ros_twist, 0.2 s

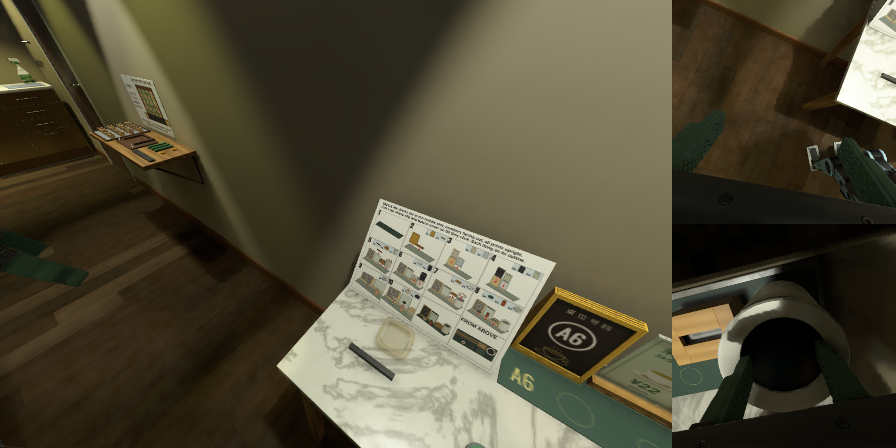R 287 -827 154, -4 2 -100, -51 -86 0, 59. L 343 421 393, 39 -15 -91, -34 -94 0, 110. Base. Camera 165 10 632, 78 9 -62, 12 -99 0

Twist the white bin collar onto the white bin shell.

right_twist: {linear: {x: 0.003, y: 0.007, z: -0.003}, angular: {x: 0.00, y: 0.00, z: 0.00}}
right_gripper: {position: 0.067}
left_twist: {linear: {x: 0.000, y: 0.000, z: 0.000}, angular: {x: 0.00, y: 0.00, z: 0.00}}
left_gripper: {position: 0.110}
cmd_vel: {linear: {x: 0.000, y: 0.000}, angular: {z: 0.00}}
